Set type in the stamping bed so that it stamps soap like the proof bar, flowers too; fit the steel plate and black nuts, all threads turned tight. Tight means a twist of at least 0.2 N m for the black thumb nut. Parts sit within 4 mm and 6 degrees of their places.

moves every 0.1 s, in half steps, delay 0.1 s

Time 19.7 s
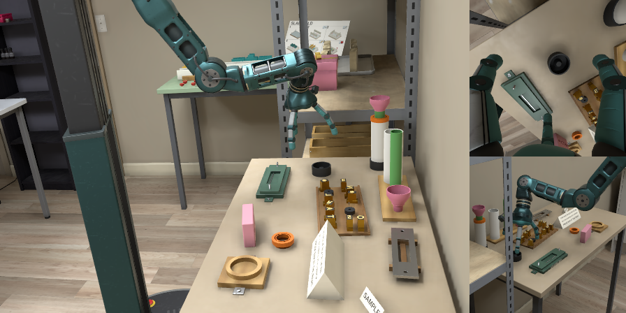C521 R545632611513599495535491407148t500416653i573542653m427542653e478575600

hold
R493502505502498495500t500506500i495497500m505497500
R483504512505492485500t500512500i490494500m510494500
R461506529509484471500t500511500i490494500m510494500
R436506548514476455500t500509500i491495500m509495500
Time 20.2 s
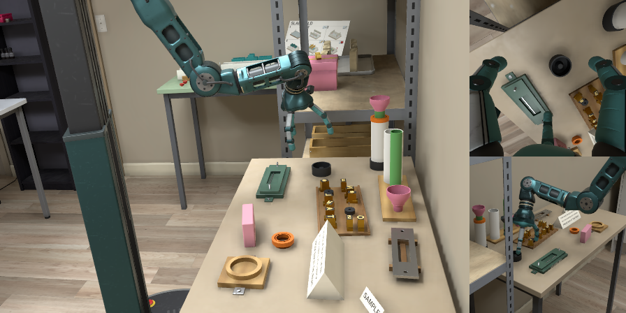C521 R543632614521598498539490408134t500425653i565538653m435538653e474577600

R415504564515468446500t500506500i491495500m509495500
R401502573514464444500t500505500i491495500m509495500
R399504580513462453500t500505500i491495500m509495500
R402504583510462469500t500507500i491495500m509495500
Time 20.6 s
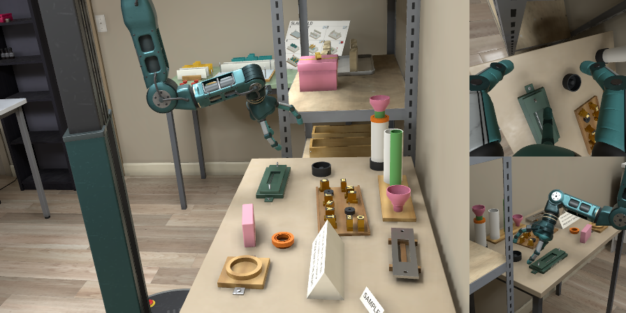C521 R524633629554582517555481418112t500433653i555532653m445532653e441586601

R408506588505460483500t500508500i490495500m509495500
R413506590502458493500t500508500i490494500m510494500
R416506593499458503500t500508500i490494500m510494500
R417508595494456508500t500508500i490494500m510494500
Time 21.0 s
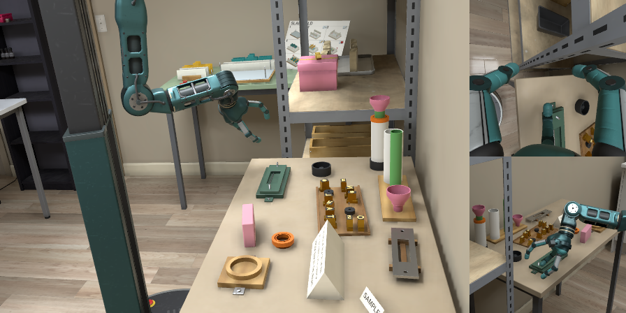C521 R504633649555575537574476437089t500442653i544525653m456525653e423586598

R424508591493458511500t500508500i490494500m510494500
R436506582491464512500t500508500i489494500m511494500
R453504564493472511500t500511500i489494500m511494500
R470504540494482508500t500512500i489494500m511494500
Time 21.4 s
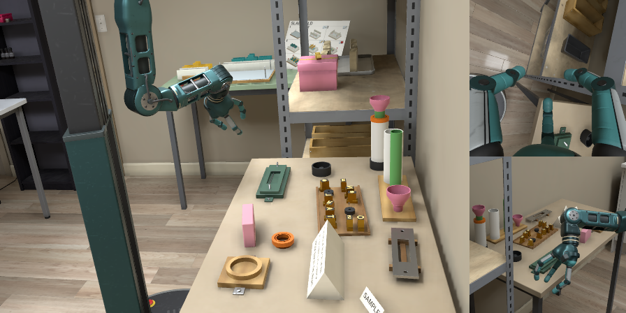C521 R488635668538580546590478463064t500452653i531518653m468518653e427586596

R484502521498490505500t500513500i495497500m505497500
Rt500513499i496497499m505497499
Rt500504499i497498499
Rt500507497i488493495m512493495
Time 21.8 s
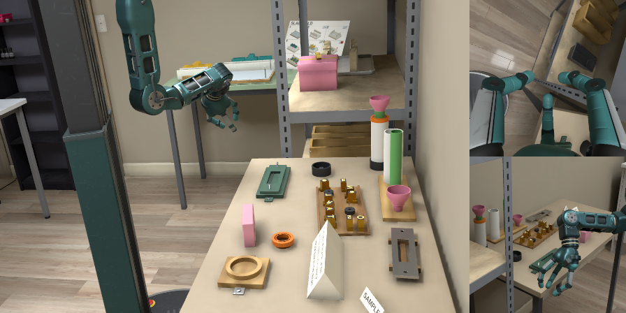C521 R485635672533582547593480469041t500468653i524514653m476514653e431586598

Rt500503500i499500500m501500500
hold
R501498502t500502501
R500490500t500502499i497498499m503498499e500490500
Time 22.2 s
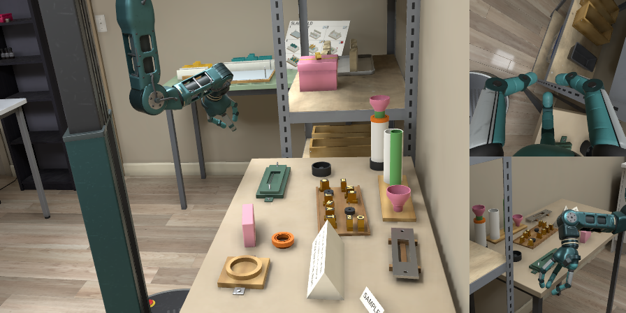C521 R485635672533582547593481469034t500472652i521512652m479512652e431586598

R500480500t500509496i487493494m513493494e500480500
R500480500t500501501i501501501m499501501e500478500
R500488500t500499502i505503502m495503502e500486500
hold
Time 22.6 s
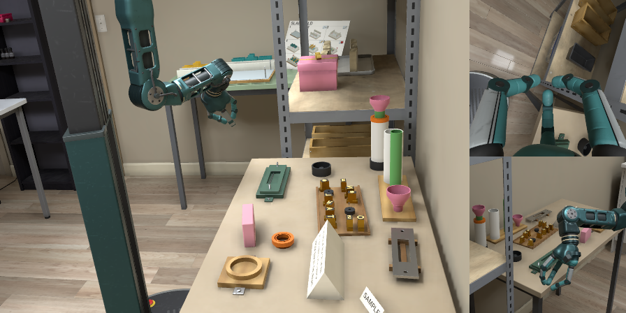C521 R485631672533582547593481469024t500476651i516510650m484509650e431583598

R500500500
hold
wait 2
B500500497
B500500491
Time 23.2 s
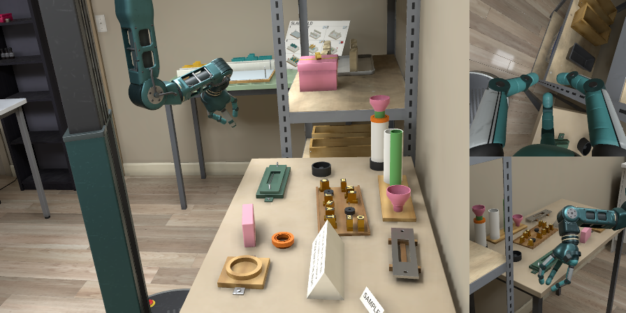C521 R485631672533582547593481469034t500474653i522513652m478513652e431583598

B500500483
B500500476
B500500469
R501500497 B500500463
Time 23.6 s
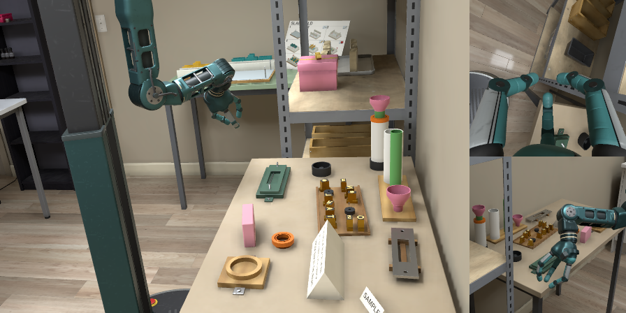C521 R489631668536582545591481464034t500474653i522513652m478513652e431583597

B500500457
B500500452
B500500446
B500500441
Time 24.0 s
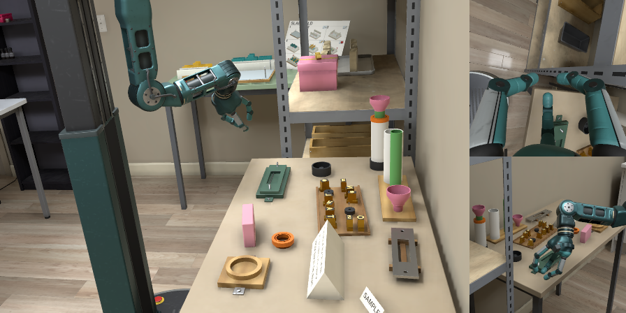C521 R498631657541582540585481451034t500474653i522513652m478513652e431583595

B500500436
R500500500500502500500 B500500432
B500500428
B500500424
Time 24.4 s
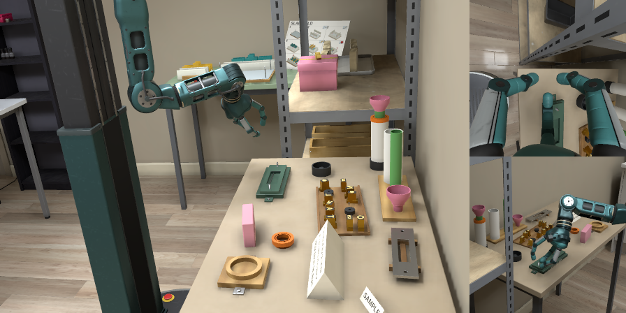C521 R508631639549582530573481435034t500474653i522513652m478513652e430583592

R501500499 B500500421
B500500420
B500500419
B500500417
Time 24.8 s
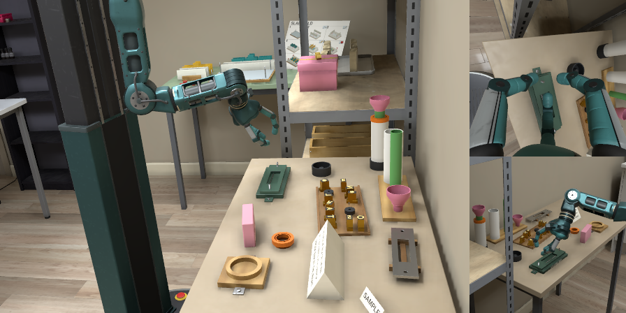C521 R515631615554582518555481419034t500474653i522513652m478513652e428583589

B500500416
B500500417
B500500418
B500500419
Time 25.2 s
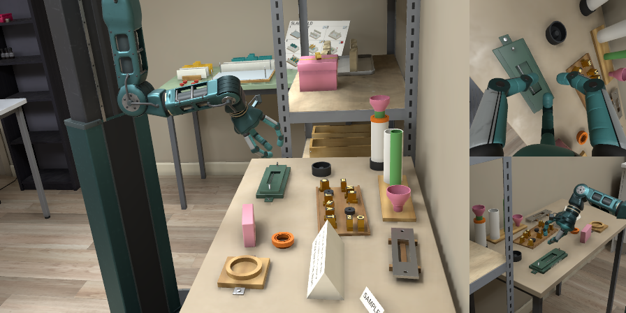C521 R516631589557582503533481408034t500474653i522513652m478513652e425583586

B500500420
B500500423
B500500427
B500500431
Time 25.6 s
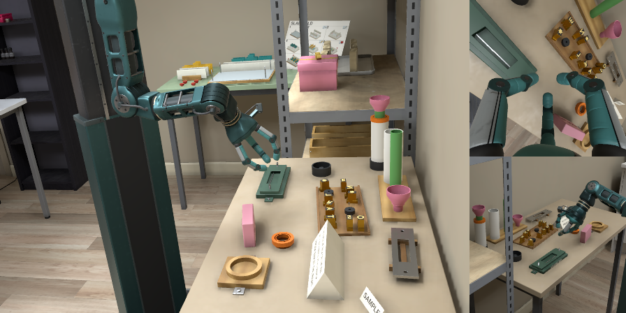C521 R511631565556582490510481402034t500474653i522513652m478513652e422583584

B500500435
B500500439
B500500444
R500500502 B500500450
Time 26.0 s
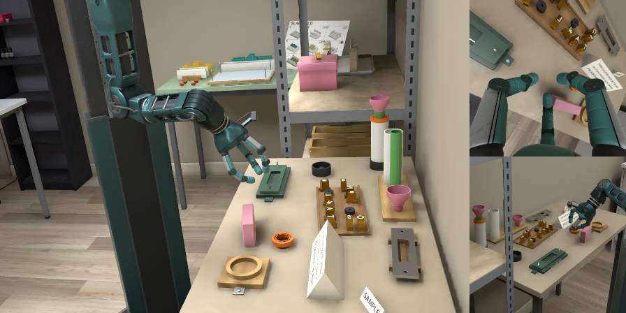C521 R503631547553582479491481402034t500474653i522513652m478513652e419583582

B500500456
B500500462
B500500469
B500500476
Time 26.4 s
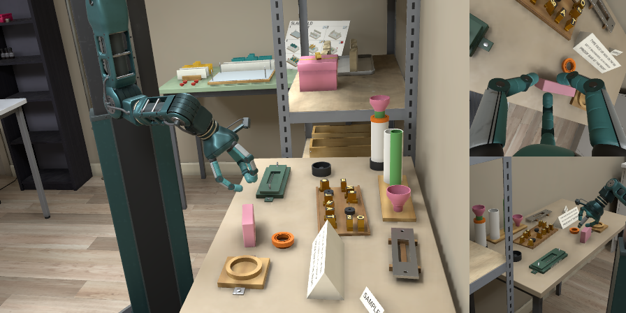C521 R496631536550582472478481404034t500474653i522513652m478513652e416583582

B500500482
R502500501500498500500 B500500488
B501500496
B505500506
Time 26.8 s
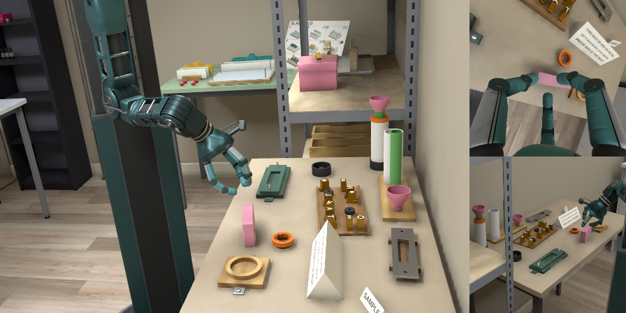C521 R493631533549582470474481405034t500474653i522513652m478513652e416583582

B512500518
B521501530
B529501542
R503502495 B537502551
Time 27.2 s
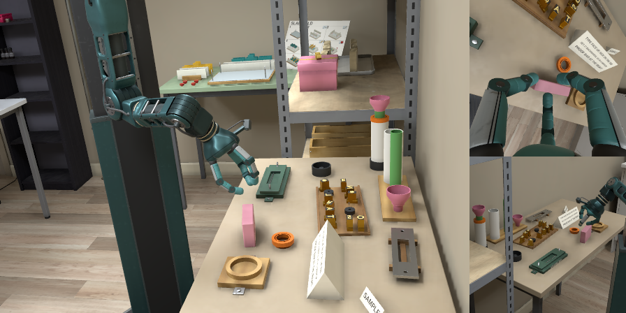C521 R498631532551582473481480404034t500474653i522513652m478513652e418583577

B544502559
B549503566
B552503571
B554504575
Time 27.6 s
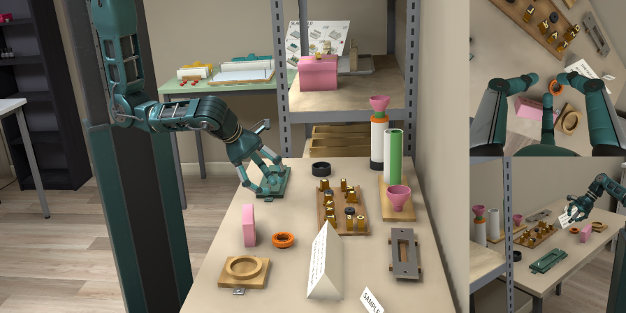C521 R515631530555582483499481402034t500474653i522513652m478513652e426583560

B555504576
B555504575
B553504571
B550504568
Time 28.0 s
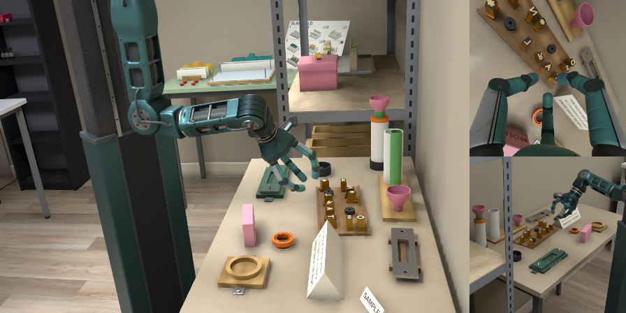C521 R536631531557582497522481404034t500474653i522513652m478513652e442583541

B545503560
B539502551
B532502542
B524502534
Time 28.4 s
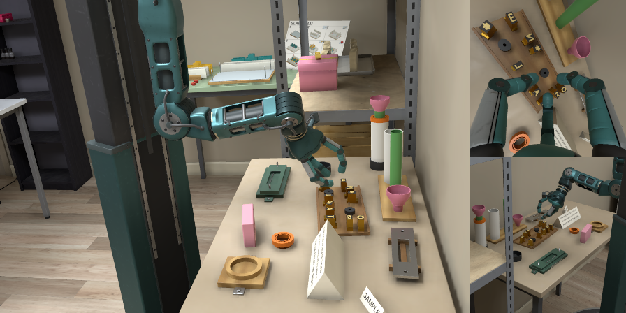C521 R552632536557582507539481410034t500474653i522513652m478513652e459583528

B515501521
R496498500 B507501508
hold
hold
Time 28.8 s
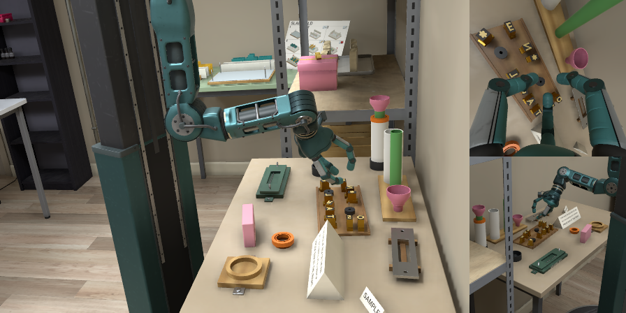C521 R556632537556582510543481412034t500474653i522513652m478513652e465583524

hold
hold
hold
hold
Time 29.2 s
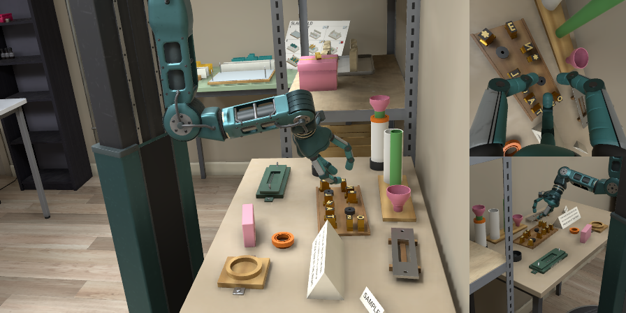C521 R556631538556582510543481412034t500474653i522513652m478513652e465583524

hold
hold
R498506499506510507500t500504500i497498500m503498500 B500500500
R498514499515524516500t500506498i494496498m506496498
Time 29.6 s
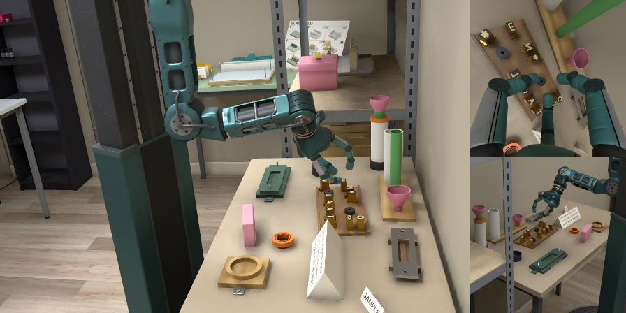C521 R556632538556582510543481412034t500474653i522513652m478513652e465583524

R498524499524542529500t500502500i499499500m502499500
R496532498531558541500t500504498i495497498m505497498
R495532497535568548500t500510496i488493494m512493494
R490530498535570548500t500501500i499499500m501499500
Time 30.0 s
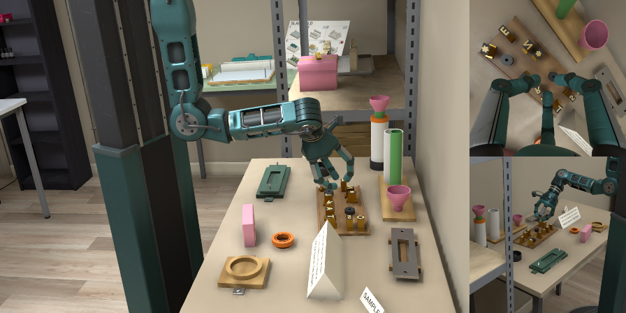C521 R554638538537592510510507401023t500479651i517510651m483510651e469583523

R488530497532566544500t500503499i496498498m504497498
R488532497526558539500t500494503i507504504m493504504
R492528498517540526500
R497520501509522513500
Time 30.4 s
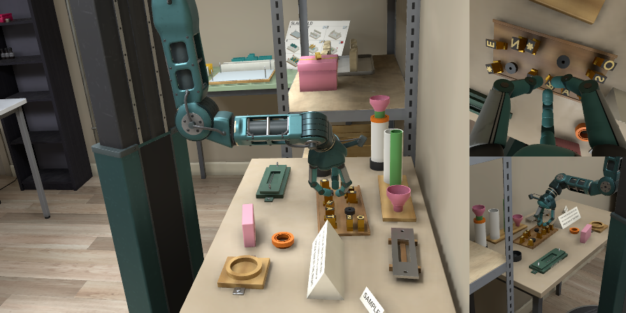C521 R552645537513597519460523411019t500481651i515509651m486508651e472583523

R498512499
hold
hold
hold
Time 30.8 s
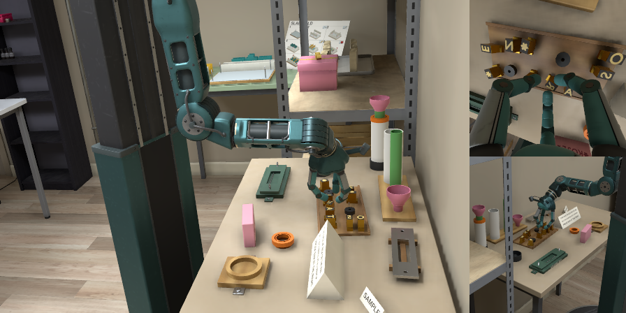C521 R551647537511597521454524415025t500479652i518510652m482510652e473583523

R496502503500502500500
R493508506
R493514506500502500500
R496520503
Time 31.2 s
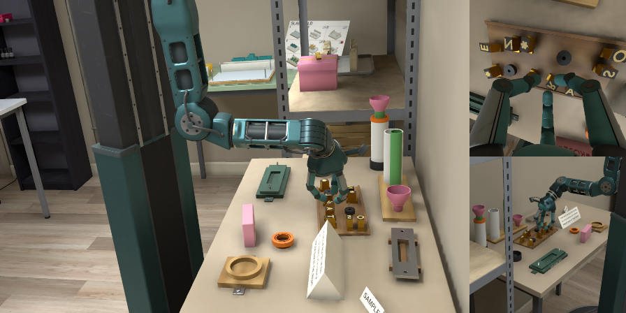C521 R550648538511597521453524415025t500479652i518510652m482510652e472583523

R499520502
R500514500t500503500i498499500m502499500
R500508500t500505500i496498500m504498500
R500504500t500505500
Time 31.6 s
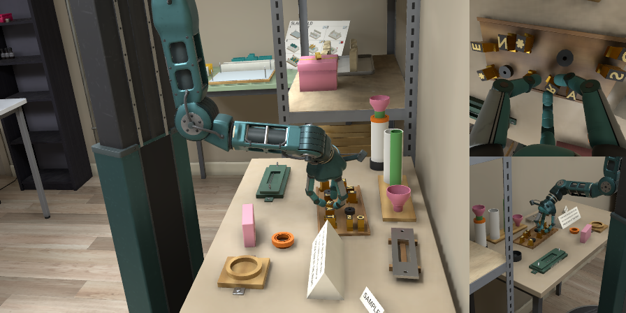C521 R550652538512597521452524415023t500480652i518510652m483510652e472583523

R500502500t500505500i496498500m504497500
Rt500505500i496498500m504497500
Rt500505500i499500500m501500500
Rt500505500
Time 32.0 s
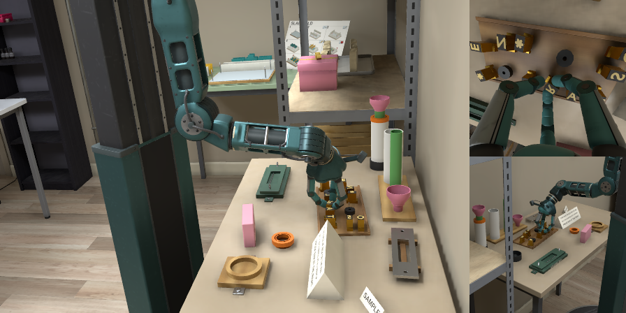C521 R550652538512597521452524415014t500487652i514508653m486508653e472583523

Rt500505500i500500499
Rt500505500
Rt500502499i495497498m505497498
Rt500504497i490495496m510495496
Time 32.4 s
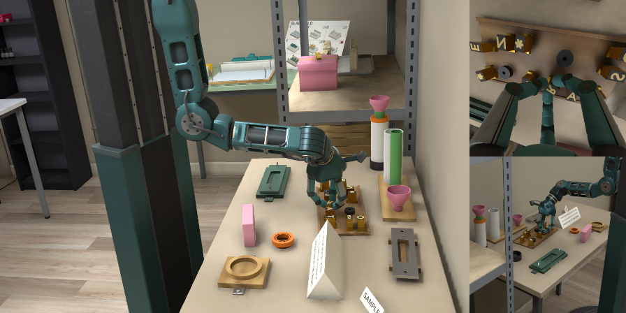C521 R550652538512597521452524415012t500491653i515509653m485508653e472583523

Rt500506495i487493493m513493493
Ri488493494
hold
Ri489494494m511494494
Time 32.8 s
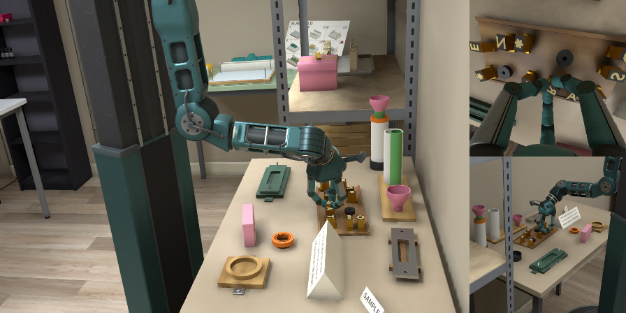C521 R550652538512597521452524415009t500492651i513508652m487507652e472583523

R500498500m511494494
R500488500m511494494
R500476500
R498460504500498496500
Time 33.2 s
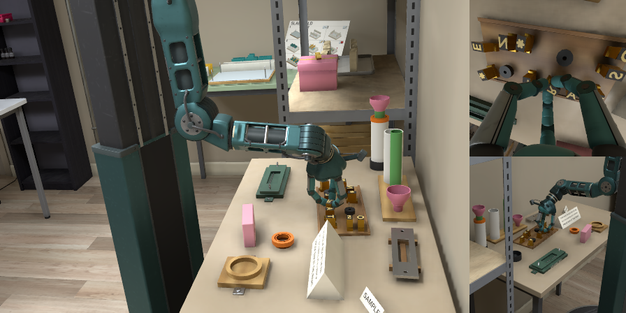C521 R550650538512597521452524415009t500492651i513508652m487507652e472583523

R494446513498492490500
R485442531495478478500
R476448551493462463500t500505498i488495494m512495494
R466460568492446452500i488495494m512495494
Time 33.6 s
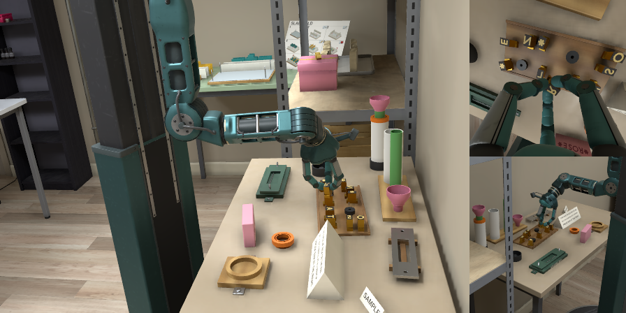C521 R548639543522596520466527410009t500492651i513508652m487507652e466583524

R459472578488436446500i488495495m512495494
R453484582486430449500i488495495m512495494
R449494580483428457500i488495494m512495494
R446500576479426470500i487495494m512495494
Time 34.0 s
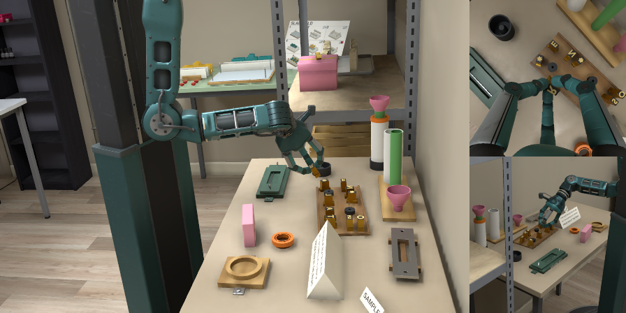C521 R539633560545585528523520405009t500492651i513508652m487507652e453581522

R442500572475424484500i487495494m512495494
R445502569470426499500i487495494m512495494
R446508567461428512500i487495494m512495494
R448516564452432522500i487495494m512495494
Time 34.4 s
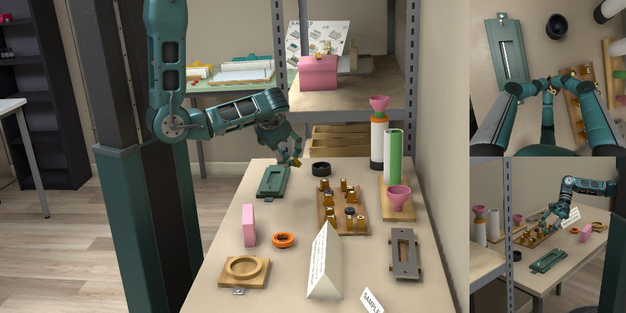C521 R526634576535588533572498431009t500492651i513508652m487507652e456581518

R450526558447440528500i487495494m512496494
R456532550450450527500i487495494m513496494
R461534539458460522500i487495494m513496494
R474526523473476514500t500504498i487495494m513496494
